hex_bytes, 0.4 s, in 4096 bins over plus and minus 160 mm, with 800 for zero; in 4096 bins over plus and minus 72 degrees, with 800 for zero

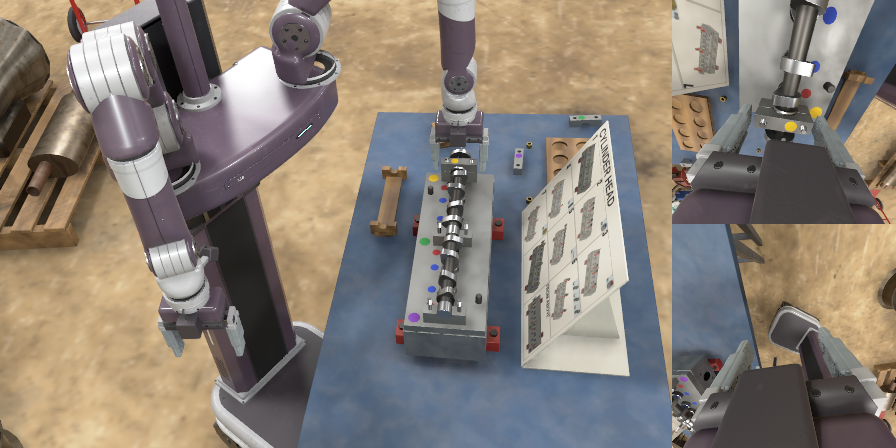R -328 965 733, 0 100 -1, -100 0 7, 94. L 142 1030 1219, 0 100 0, -98 0 18, 88. Base. Camera 1196, -8 69 72, 99 12 0

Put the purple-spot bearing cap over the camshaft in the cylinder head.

80080080080080080000080380375A800800800103800800800
